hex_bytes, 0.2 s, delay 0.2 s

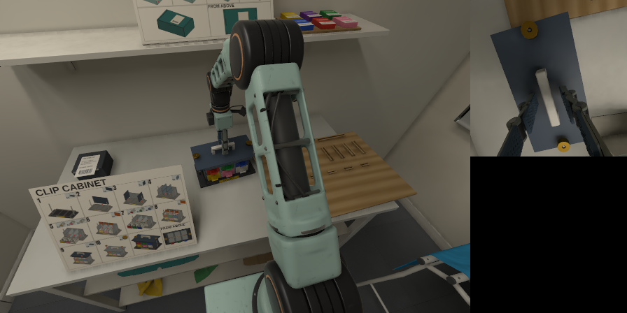R -50 585 603, 0 100 0, 32 0 -95, 44. Base. Head -12 47. Camera 740, 0 73 68, 100 0 0

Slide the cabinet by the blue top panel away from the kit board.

800800800800800800FF9800800800800800
